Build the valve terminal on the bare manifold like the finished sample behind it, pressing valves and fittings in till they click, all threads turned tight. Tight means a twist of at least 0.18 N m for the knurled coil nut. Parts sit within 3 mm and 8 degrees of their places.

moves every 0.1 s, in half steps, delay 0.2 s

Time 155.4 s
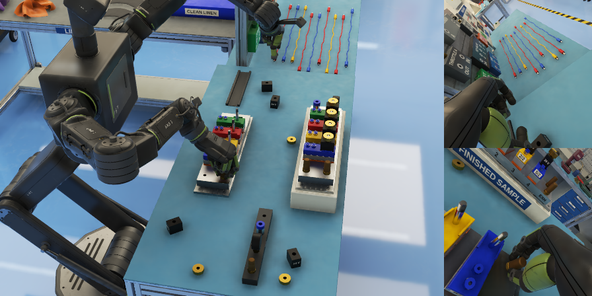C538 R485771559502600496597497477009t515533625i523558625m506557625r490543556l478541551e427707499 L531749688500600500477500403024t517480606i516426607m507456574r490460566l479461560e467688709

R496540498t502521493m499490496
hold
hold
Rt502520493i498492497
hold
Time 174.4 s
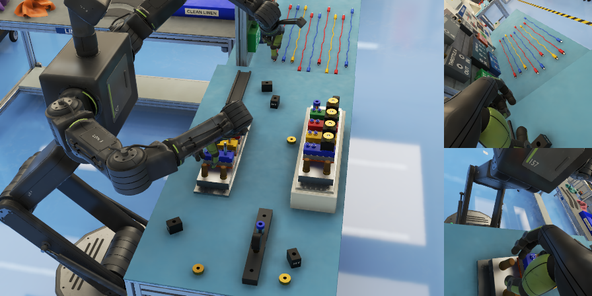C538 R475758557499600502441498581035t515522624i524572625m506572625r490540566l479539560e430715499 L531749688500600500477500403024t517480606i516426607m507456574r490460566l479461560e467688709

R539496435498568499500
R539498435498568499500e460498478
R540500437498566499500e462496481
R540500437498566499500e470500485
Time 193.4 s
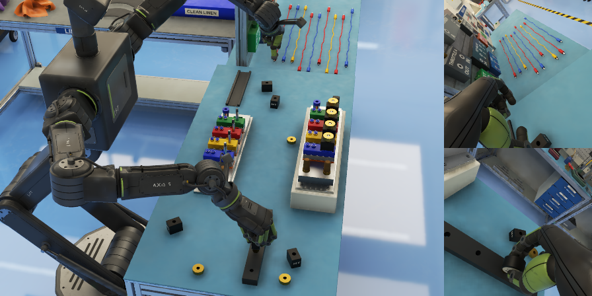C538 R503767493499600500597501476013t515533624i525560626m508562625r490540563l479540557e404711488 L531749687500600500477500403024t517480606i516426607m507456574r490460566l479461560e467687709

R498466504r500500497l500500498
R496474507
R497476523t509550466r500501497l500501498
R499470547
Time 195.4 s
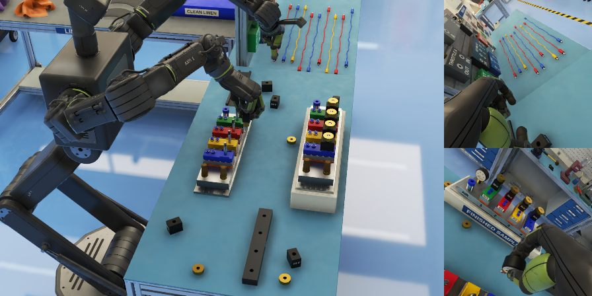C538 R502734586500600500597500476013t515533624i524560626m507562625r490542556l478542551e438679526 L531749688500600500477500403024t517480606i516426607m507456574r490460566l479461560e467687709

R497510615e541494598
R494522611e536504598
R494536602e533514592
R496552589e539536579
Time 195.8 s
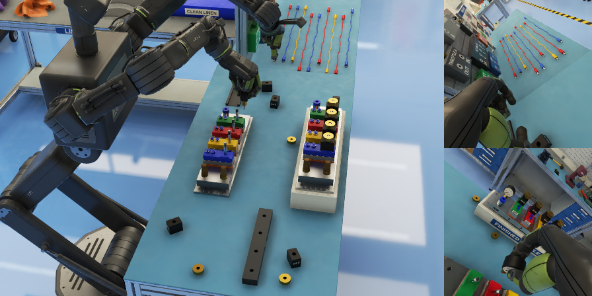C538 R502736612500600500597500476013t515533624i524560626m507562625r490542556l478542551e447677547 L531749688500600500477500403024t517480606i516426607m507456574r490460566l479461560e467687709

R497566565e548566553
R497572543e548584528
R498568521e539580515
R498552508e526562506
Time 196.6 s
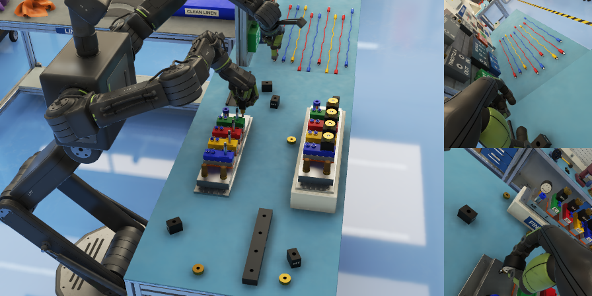C538 R501758629500600500597500476013t516533624i524560626m507561625r490543556l478542551e459698560 L531749688500600500477500403024t517480606i516426607m507456574r490460566l479461560e467687709

hold
R500502496503502499500
R499506493504504500500e505518494
R498506495504504500500e507524495
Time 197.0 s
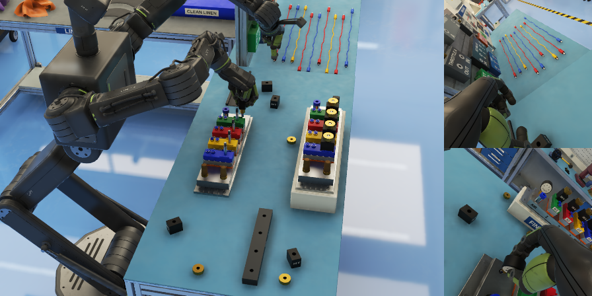C538 R501758629500600501597500476013t516533624i524561626m507561625r490543556l478542551e460698560 L531749688500600500477500403024t517480606i516426607m507456574r490460566l479461560e467687709

R497504496e506522496
R498504499e506520501
R498504499e506522501
R498504499e505522498
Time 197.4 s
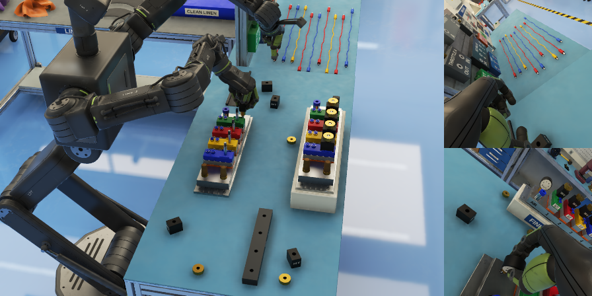C538 R502760629500600502597500474013t516533624i524561626m507561625r490543556l478542551e461703559 L531749688500600500477500403024t517480606i516426607m507456574r490460566l479461560e467687709

R497504496e504520500
R499506497e504516502
R498504499e503510504
R496504498e503508504
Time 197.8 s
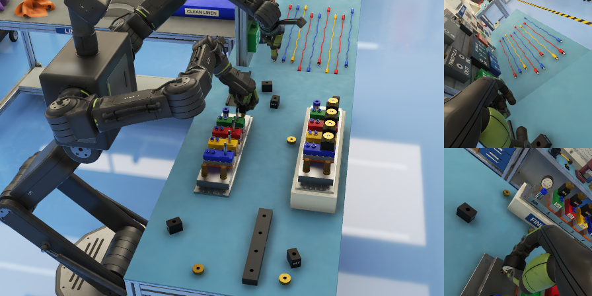C538 R502762628500600502597500474013t516533624i524561626m507561625r490543556l478542551e462707558 L531749688500600500477500403024t517480606i516426607m507456574r490460566l479461560e467687709

R496508498e503512504
R499510497e503512504
R498508499e503516499
R498504499
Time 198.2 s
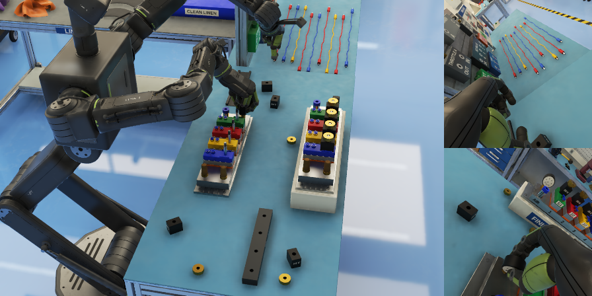C538 R502764628500600502597500474013t516533624i524561626m507561625r490543556l478542551e462709558 L531749688500600500477500403024t517480606i516426607m507456574r490460566l479461560e467687709

hold
hold
R498510499
R498518499e504526504
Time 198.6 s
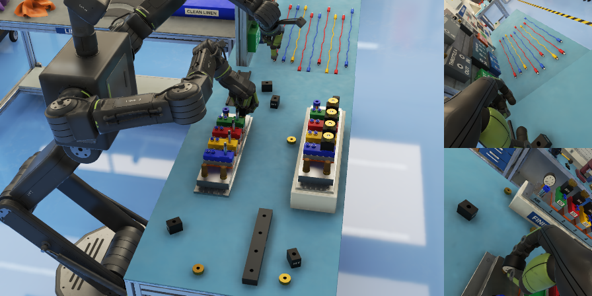C538 R502764629500600502597500474013t516533624i524560626m507561625r490543556l478542551e462710558 L531749688500600500477500403024t517480606i516426607m507456574r490460566l479461560e467687709

R499524497e505534503
R499528497t508550466e504536500
hold
R499526497
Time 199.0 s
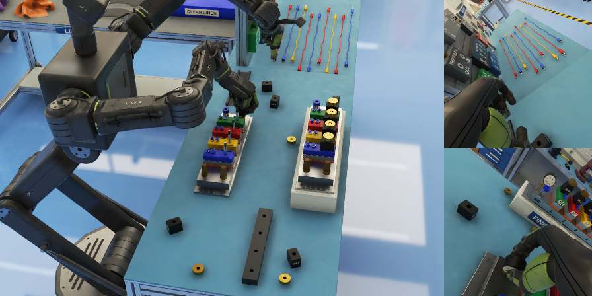C538 R501765629501600503597499474013t516533624i524560626m507561624r490543556l478542551e463714558 L530749688500600500477500403024t517480606i516426607m507456574r490460566l479461560e467687709

hold
hold
R499516497
R499506497
R499500497
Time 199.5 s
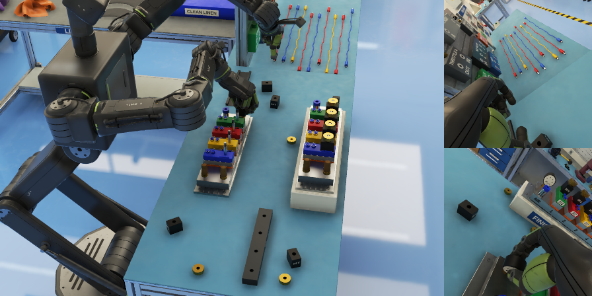C538 R501765629501600503597500474013t515533624i523560626m507561624r490543556l478542551e463715558 L531749688500600500477500403024t517480606i516426607m507456574r490460566l479461560e467688709

R498494499
hold
hold
R499494497
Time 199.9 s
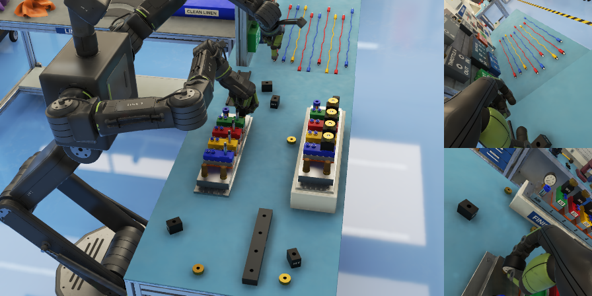C538 R501764629500600502597501474013t515532624i523560626m507561624r490543556l478542551e463714558 L531749688500600500477500403024t517480606i516426607m507456574r490460566l479461560e467687709

R499492497
hold
hold
R496498498
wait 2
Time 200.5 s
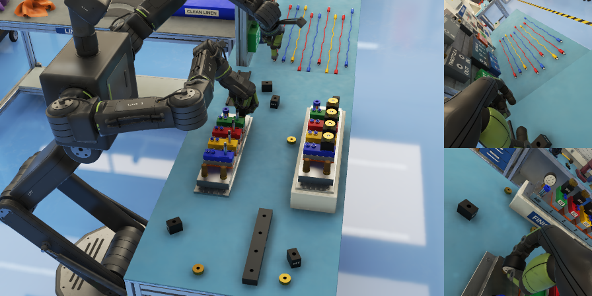C538 R501764628500600502597500474013t515533624i523560626m507561624r490543556l478542551e463714558 L531749688500600500477500403024t517480606i516426607m507456574r490460566l479461560e467687709

hold
Rt506545474i496474488m498478488
Rt502521492i498489496m499490496
Rt500499500i500501500m501500500
Rt501497500i501503500m502502500
Rt501496500i500505500m501504500
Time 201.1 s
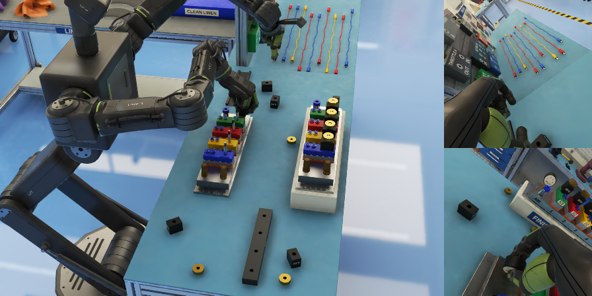C538 R501764629501600502597500474014t515532624i523561626m506561625r490543556l478542551e463714558 L531749688500600500477500403024t517480606i516426607m507456574r490460566l479461560e467687709

Rt500491500i500509500m500510500r500499504l500499503
R498498499t500492500i500507500m499510500
Rt499496500i500504499m499504500r500498507l501498506
Rm499499500l500499503
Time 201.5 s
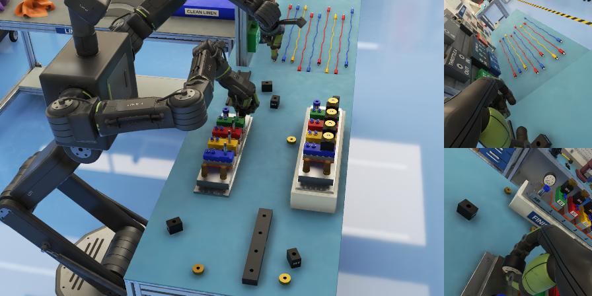C538 R501764628500600502597500474028t516525624i523568626m507568625r490542557l478541552e463714558 L531749688500600500477500403024t517480606i516426607m507456574r490460566l479461560e467687709

R498496499t500502500i500499500r500500504l500500503
R498494499r500500502l500500502
R498494499r500500502
hold
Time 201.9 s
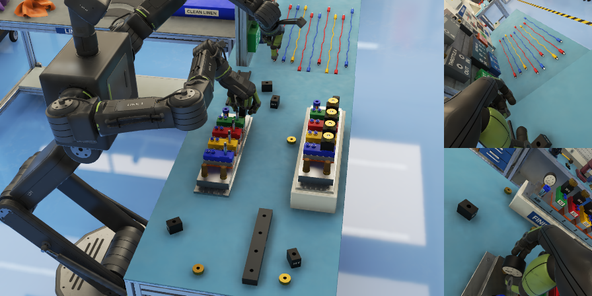C538 R501764629500600502597500474031t515524624i523570625m506570625r490541563l478540557e463714558 L531749688500600500477500403024t517480606i516426607m507456574r490460566l479461560e467687709

Rr500500502l501500501
R498496499t500496500i500504499m500504500r500499501
R499476497t500489500i500511499m500511500
R497454496i500511500l500499501
R498442490500502500500e494462499
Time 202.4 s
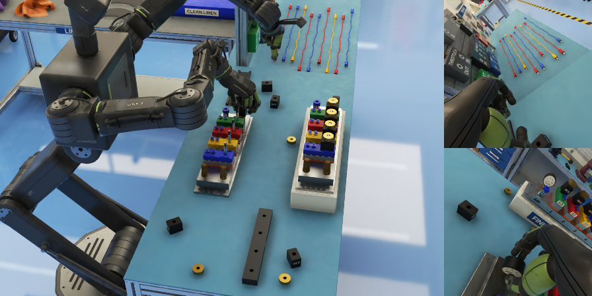C538 R502763629500600502597500474033t515523624i523571625m506571625r490540566l479540559e463713558 L531749688500600500477500403024t517480606i516426607m507456574r490460566l479461560e467687709

R501440480498504499500e488446492
R504446455500510500500e486448475
R509454428500516500500
R515468407500520500500
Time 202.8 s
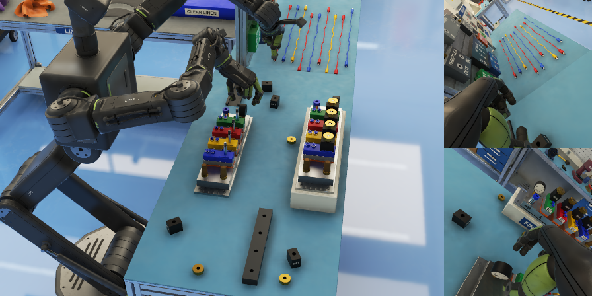C538 R502751626501600502596500472052t515514624i523580625m506580625r490540566l478539559e461703555 L531749688500600500477500403024t517480606i516426607m507456574r490460566l479461560e467687709

R517480394500522500500
R516490392500522500500
R516496392500524500500
R516502390497524501500e476502437
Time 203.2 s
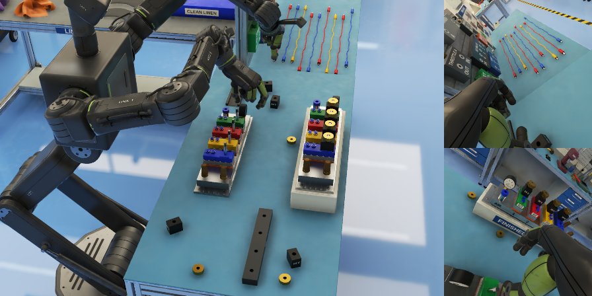C538 R506745605501600502590500457052t515513624i523580625m506580625r490540566l478539559e457702540 L531749688500600500477500403024t517480606i516426607m507456574r490460566l479461560e467687709

R517504388497524501500e474502440
R516506390500524500500e473508442
R516512390500524500500e473512446
R516514390498524499500
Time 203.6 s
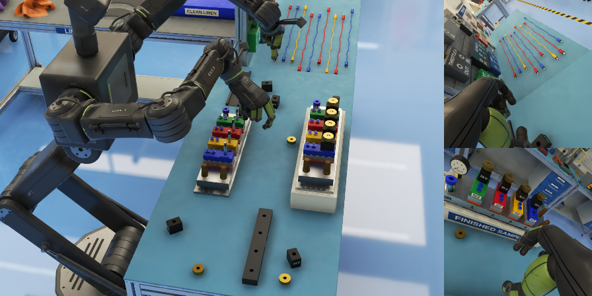C538 R510746581501600502581500442052t515513624i523580625m506580625r490540566l478539559e451703526 L531749688500600500477500403024t517480606i516426607m507456574r490460566l479461560e467687709

R516514390497524501500
R518514391499524502500
R518518391500524500500
R516520390498524499500e476512468
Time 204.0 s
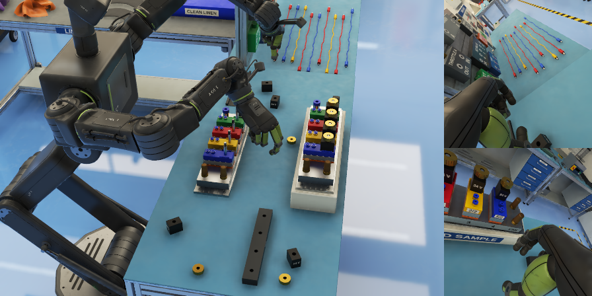C538 R514749557500600501569501428052t515513624i523580625m506580625r490540566l478539559e445707515 L531749688500600500477500403024t517480606i516426607m507456574r490460566l479461560e467687709

R516520392498522499500e479508474
R516520392498522499500
R516522392498524499500
R517522393500524500500
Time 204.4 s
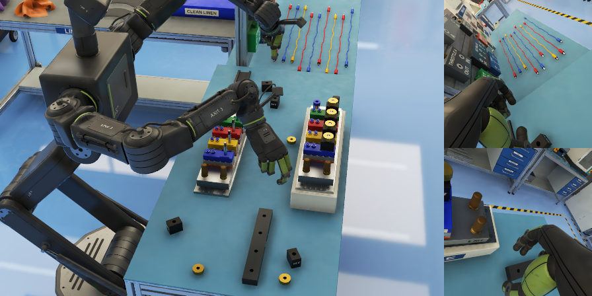C538 R518754533500600501556500417052t515513624i523580625m506580625r490540566l478539559e440710509 L531749688500600500477500403024t517480606i516426607m507456574r490460566l479461560e467687709

R519524393500524500500
R517526393498524499500
R517528394498522499500
R513528402498522499500
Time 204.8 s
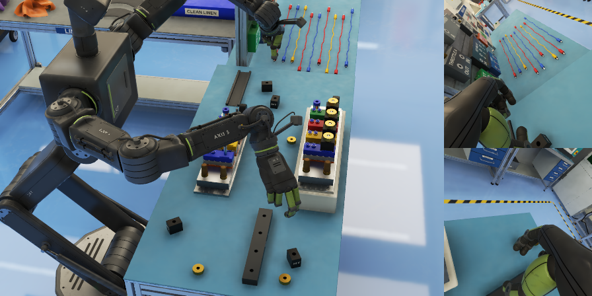C538 R522760509499600501540501408052t515513624i523580625m506580625r490540566l478539559e439714507 L531749688500600500477500403024t517480606i516426607m507456574r490460566l479461560e467687709

R512528412498520499500
R509520442499512497500
R504508478499506497500
hold
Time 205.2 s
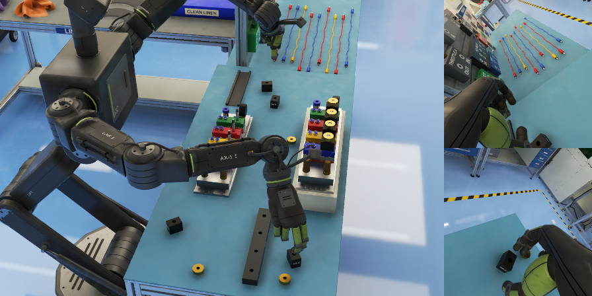C538 R525767488499600500525500403052t515513624i523580625m506580625r490540566l478539559e442719509 L531749688500600500477500403024t517480606i516426607m507456574r490460566l479461560e467687709

R498498504498500499500
R497498501
hold
hold
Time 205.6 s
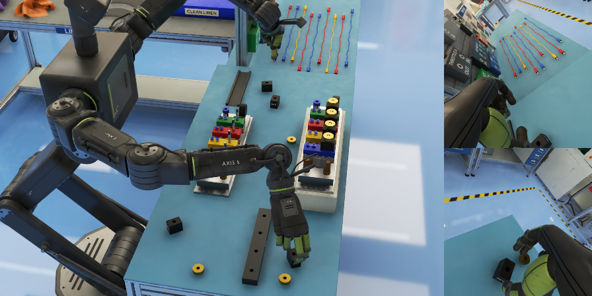C538 R526767487500600499524499403052t515513624i523580625m506580625r490540566l478539559e442719509 L531749688500600500477500403024t517480606i516426607m507456574r490460566l479461560e467687709

hold
R499514502
R497530501502500501500t500507500i500494500m500494500
R498538499t500513500i500488500m500488500
R498534499i500488500
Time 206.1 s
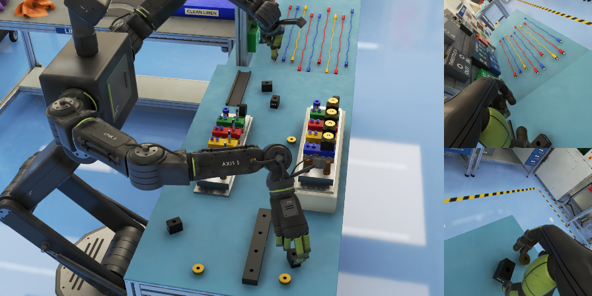C538 R526770487500600500524500403052t515513624i523580625m506580625r490540566l478539559e442721509 L531749688500600500477500403024t517480606i516426607m507456574r490460566l479461560e467687709

R497520501t500511500i500489500m500489500
Rt500502499i500499499m500499499
Rt501509498i500497499m500498499r500501498l501501498
Rt501516496i499495498m500495498r500500497
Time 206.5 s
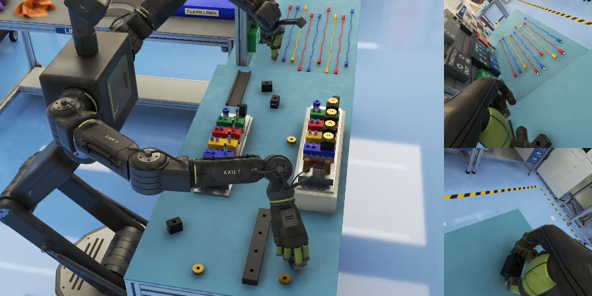C538 R526775487500600500524500403032t515522625i524569626m506570626r490540566l478539559e442723509 L531749688500600500477500403024t517480606i516426607m507456574r490460566l479461560e467687709

Ri499493498m500494498l501501497
Rt501516496i499491498m499492497r500500497
Rr500500497l501500498
Rl500500498
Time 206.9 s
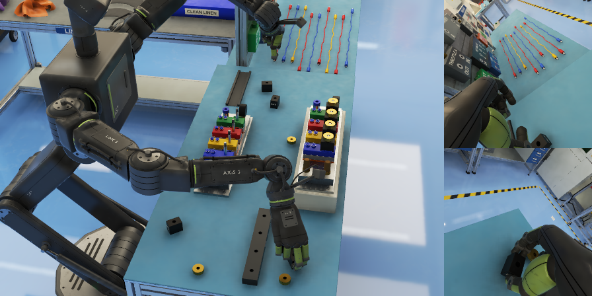C538 R526776487500600500524500403031t515524624i523570625m507570625r490540563l479540557e442723509 L531749688500600500477500403024t517480606i516426607m507456574r490460566l479461560e467687709

Rm500492498r500500497l500500498
hold
R498498499r500501497l500501498
hold
R498500499
Rt502516496r500501498l500501498
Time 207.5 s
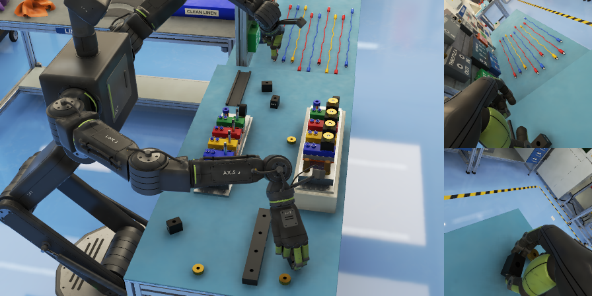C538 R526776487500600500524500403031t515524624i524570625m506570625r490540558l478541553e442723509 L531749688500600500477500403024t517480606i516426607m507456574r490460566l479461560e467687709

hold
hold
R496484503r499502499
R494466508500496500500e497480496
R486450524498490499500e483470485
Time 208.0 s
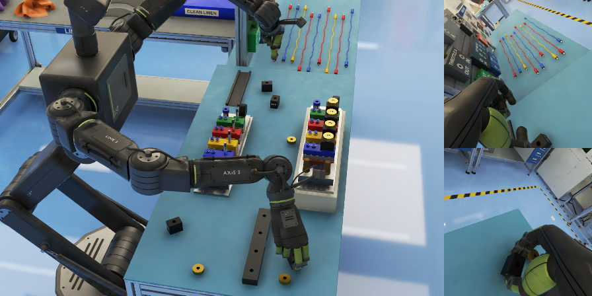C538 R526775487499600500524500403031t516524624i524570625m506570625r490542556l478542551e442723509 L531749688500600500477500403024t517480606i516426607m507456574r490460566l479461560e467687709

R475442546500484500500e471470477
R466442568500476500500e469476473
R460442585500470500500e464472473
R457448595500466500500
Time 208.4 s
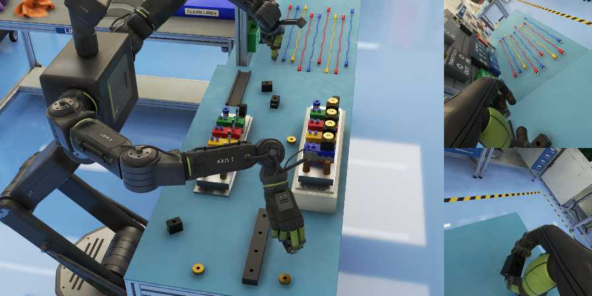C538 R521764496500600500535500406031t516524624i524570625m506570625r490543556l478542551e436717504 L531749688500600500477500403024t517480606i516426607m507456574r490460566l479461560e467688709

R456456599502466501500
R456462599502466501500
R454462598500464500500
R453466599502462501500
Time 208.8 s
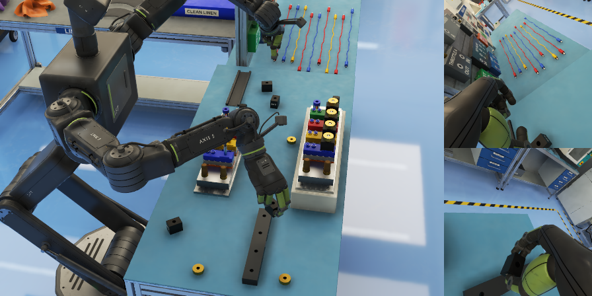C538 R512754517500600500558499418031t516524624i524570625m506570625r489543556l478542551e430712500 L531749688500600500477500403024t517480606i516426607m507456574r490460566l479461560e467687709

R455468600502464501500e498478504
R454470602502464501500
R454472602500464500500
R454478602500462500500
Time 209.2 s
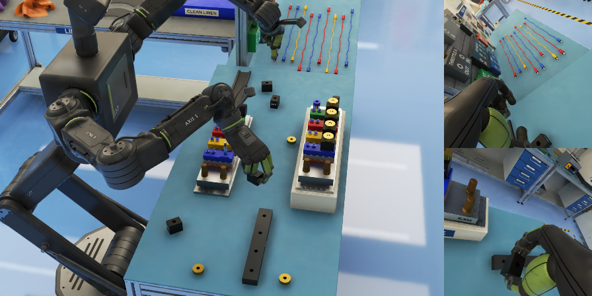C538 R502748539501600500578499437031t516524624i524570625m506570625r489543556l478542551e429708500 L531749688500600500477500403024t517480606i516426607m507456574r490460566l479461560e467687709

R454482602502462501500
R454486602502464501500
R454492598502466501500e525482526
R461502579501472503500
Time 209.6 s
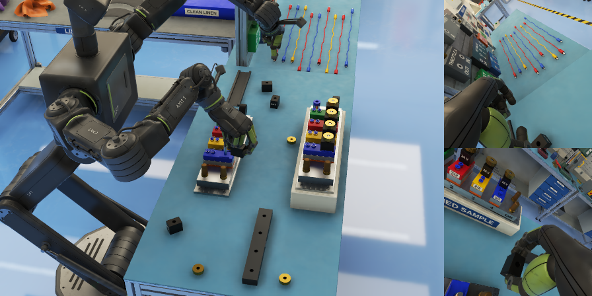C538 R493744561501600500592499461031t516524624i524570625m506570625r489543556l478542551e433706504 L531749688500600500477500403024t517480606i516426607m507456574r490460566l479461560e467687709

R473510556500480500500
R486512529500488500500
R494508508
R498504499502500501500
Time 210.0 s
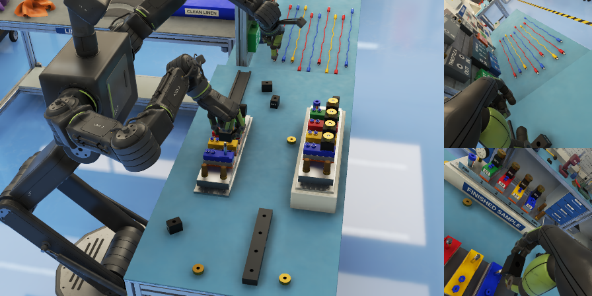C538 R487746574500600499597499476031t516524624i524570625m506570625r489543556l478542551e437704508 L531749688500600500477500403024t517480606i516426607m507456574r490460566l479461560e467687709

R498500499
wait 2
R496498498
R495500497500498500500
R493504496498496499500t500516496
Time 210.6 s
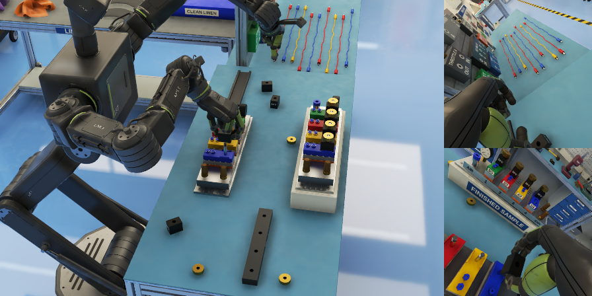C538 R487747575500600500597500476031t516524624i524570625m506570625r489543556l478542551e438705508 L531749688500600500477500403024t517480606i516426607m507456574r490460566l479461560e467687709

R495506497
R496508498
R498510499
R498510499
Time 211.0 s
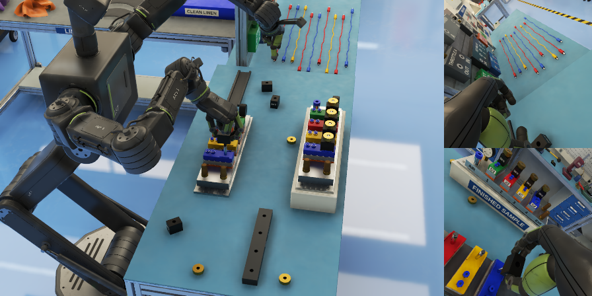C538 R486748574500600499598500478031t515524624i524570625m506570625r489543556l478542551e437706507 L531749688500600500477500403024t517480606i516426607m507456574r490460566l479461560e467687709

R498510499
R498510499
R498508499
R498508499
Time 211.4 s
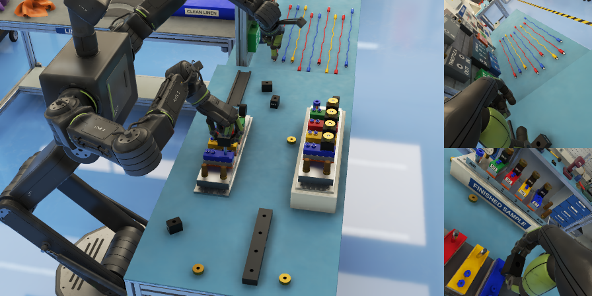C538 R486751574500600499598500478031t515524624i524570625m506570625r489543556l478542551e437707507 L531749688500600500477500403024t517480606i516426607m507456574r490460566l479461560e467687709

R498510499
R498510499
R498508499
R496508500
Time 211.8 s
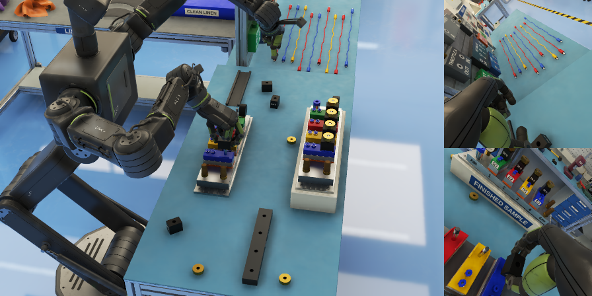C538 R486753574500600499598500478031t515524624i524570625m506570625r489543556l478542551e438709507 L531749688500600500477500403024t517480606i516426607m507456574r490460566l479461560e467687709

R496508500
R498510499
R498510499
R498508499
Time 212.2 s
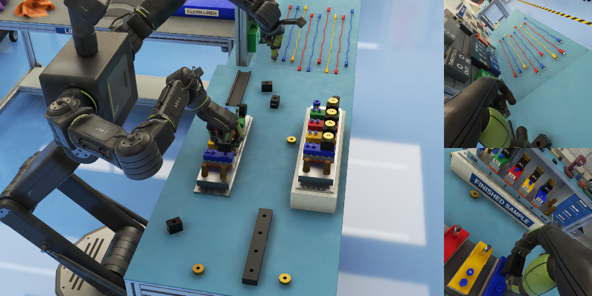C538 R486756574500600499598500478031t515524624i524570625m506570625r489543556l478542551e438710507 L531749688500600500477500403024t517480606i516426607m507456574r490460566l479461560e467687709

R498508499
R498510499t502516496
R498510499
R498508499
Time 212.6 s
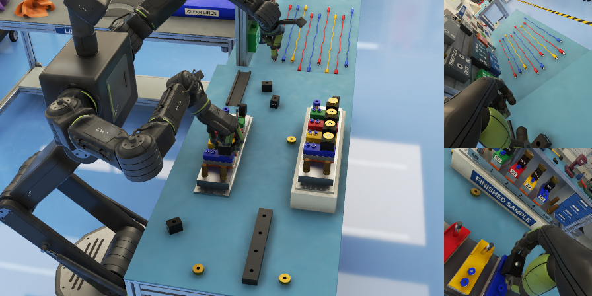C538 R486758574500600499598500478031t515524624i524570625m506570625r489543556l478542551e438711506 L531749688500600500477500403024t517480606i516426607m507456574r490460566l479461560e467687709

R498506499
hold
R496504498
hold
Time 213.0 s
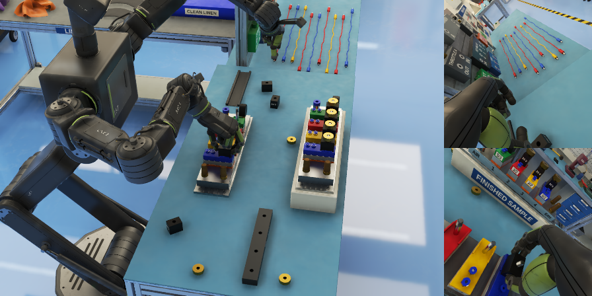C538 R487760574501600499598499478031t515524624i524570625m506570625r489543556l478542551e438712506 L531749688500600500477500403024t517480606i516426607m507456574r490460566l479461560e467687709

hold
R498498499500500500500
hold
hold
hold
R498498499
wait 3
Rt502513497i499493499m500493498
Rt501505499i500497499m500497499
Rt500499500i500501500m500501500
Rt500497500i500503500m500503500
Rt500495500i500505500m500505500
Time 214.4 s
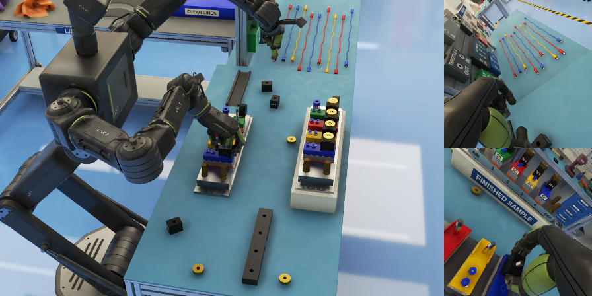C538 R487760574500600499598499478033t516523624i524571625m507571625r489543556l478542551e438712506 L531749688500600500477500403024t517480606i516426607m507456574r490460566l479461560e467687709

Rt500493500i500507500m500507500r500499502l500500502
Rt500495500i500505500m500505500r500498506l501498505
Rr500499504l500499503
Rr501497504l501498505
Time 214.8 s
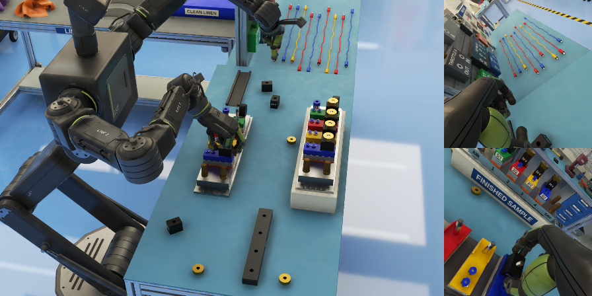C538 R487760574500600499598499478046t515517624i524577625m507577625r490542558l478541553e438712506 L531749688500600500477500403024t517480606i516426607m507456574r490460566l479461560e467687709

R496502498r501498504l501499504
R496504500
Rr500500502
R498498499t500497500i500503500m500503500r500500502l500500501
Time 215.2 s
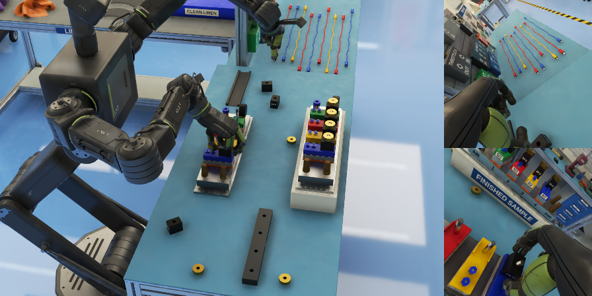C538 R486760574500600499598499478047t515516624i524578625m507578625r491539564l479539558e438712506 L531749688500600500477500403024t517480606i516426607m507456574r490460566l479461560e467687709

R498480499
R496462498i500502500r500501501
R495462493500498500500r499501501
R488476483500494500500
